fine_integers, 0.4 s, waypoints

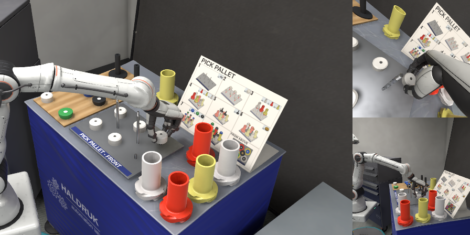R 675 14 63, 0 0 -100, 93 37 0, 42, tips 21 34 176, 34 97 178, 10 98 178, -14 61 80, -31 59 72. Base. Camera 166 -1123 1053, 36 72 -59, 91 -41 6
67542,1363,6317,-17557,-26015,47,4240,2072,3382,17626,3400,9689,17795,966,9816,17764,-1418,6138,7963,-3108,5898,7197,0,0,0

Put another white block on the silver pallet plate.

67555,1335,5408,-17557,-26008,40,2754,2325,6677,16686,3190,7935,17313,918,8277,17245,-1459,6099,7971,-3038,5854,7249,4,1,0
